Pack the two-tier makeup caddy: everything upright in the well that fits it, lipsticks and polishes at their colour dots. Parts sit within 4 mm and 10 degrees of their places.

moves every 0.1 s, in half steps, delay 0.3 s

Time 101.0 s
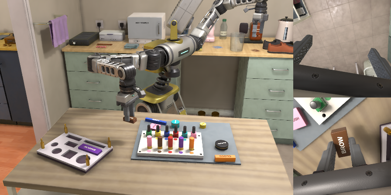C525 R474658538501600500448501415027e435613598 L664607699500600500562500579110e616571750

R395494475
R395494475
R395498475500498500500e508502480
R397504474e513504472
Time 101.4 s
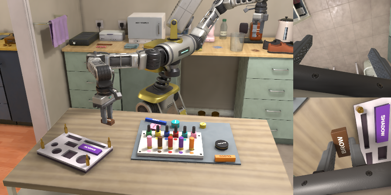C525 R450657533500600500448500414027e434612602 L664607699500600500562500579110e616570750

R407526476e515510466
R417550480499498503500
R441568484
R468574489
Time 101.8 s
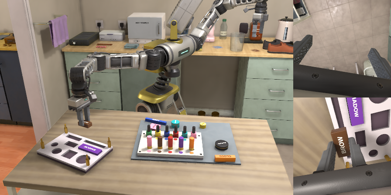C525 R427657527501600501449501414027e435612598 L664607699500600500562500579110e616571750

R488560493
R498538496
R502518499
hold
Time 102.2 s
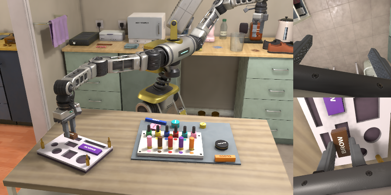C525 R413671524500600500450500414027e438616592 L664607699500600500562500579110e616571750

R500500500
hold
hold
R500504500
R500508500
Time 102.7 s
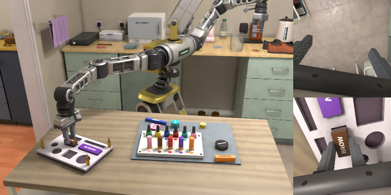C525 R413676524500600500450500414027e438618591 L664607699500600500562500579110e616571750

R500508500
R500508500
R500508500
R500506500
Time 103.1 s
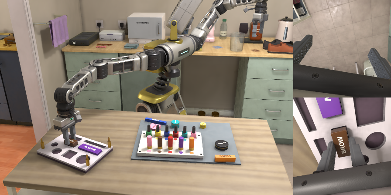C525 R413677524500600500450500414027e438618591 L664607699500600500562500579110e616571750

R500506500
R500508500
hold
hold
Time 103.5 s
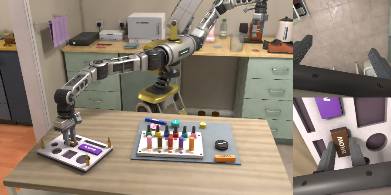C525 R413679524500600500450500414027e438619591 L664607699500600500562500579110e616571750

hold
R500502500500500500510
R500502500500500500508
hold
hold
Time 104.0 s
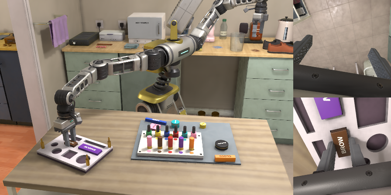C525 R413679524500600500450500414027e438619591 L664607699500600500562500579110e616571750

R500492500
R500480500
R513472505500498500520
R536472514501496502500e484492532
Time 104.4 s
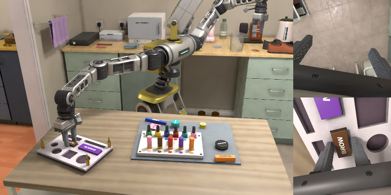C525 R413679524500600500450500414035e438619591 L664607699500600500562500579110e616571750

R560476520502494504500e481492538
R582482527504492505500e482492542
R592488531505490506500
R595490532503488507500
